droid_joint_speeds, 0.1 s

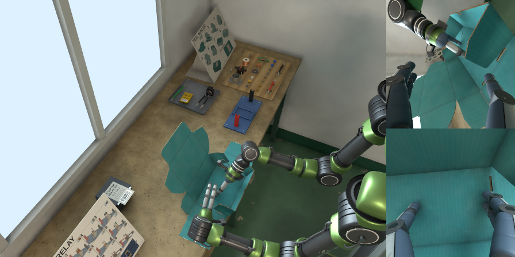R joints -17 10 95 32 -77 97, 582 -22 820, 37 -2 -93, 4 -100 3, 119, tips 0 -69 145, 12 67 147, -12 68 147. L joints 14 11 94 37 -102 -81, 568 135 910, 24 -94 -24, -6 23 -97, 126, tips 0 75 145, 12 -74 147, -12 -73 147. Torso joints 597. Base. Camera 249 865 2243, 32 -58 -75, -88 -48 0

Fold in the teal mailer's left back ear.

[0.00, 0.00, 0.00, 0.00, 0.00, 0.00, 0.07, 0.000, 0.000, 0.000, 0.000, 0.000, 0.000, 0.000, -0.010, 0.001, 0.25, 0.51, -0.80, -0.03, 0.09, -0.38, 0.00, 0.000, 0.000, 0.000, 0.000, 0.000, 0.000, 0.000, 0.000, 0.000, 0.000, 0.000, 0.000, 0.00]
